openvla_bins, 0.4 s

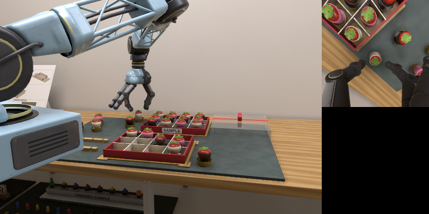R -104 -5 1327, -1 98 19, -86 9 -50, 55, tips 0 -40 176, 30 124 157, 0 38 179, -30 122 159. Camera 353, -2 -98 -21

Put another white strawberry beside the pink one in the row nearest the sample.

127 134 129 128 128 128 86 128 130 128 128 128 128 128 126 128 128 127 129
